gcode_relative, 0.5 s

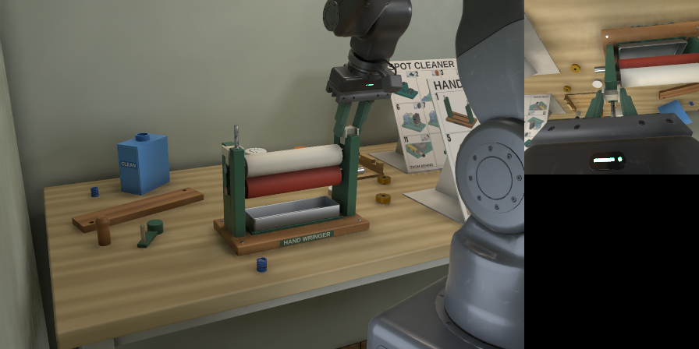R 472 -172 1007, 35 -10 -93, 26 96 -1, 29. Base. Camera -160 549 1230, 74 -60 -32, -63 -78 0

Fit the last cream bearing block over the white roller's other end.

G91 G1 X-0.4 Y-1.0 Z-8.9 A0.0 B0.0 C0.0 S0.4
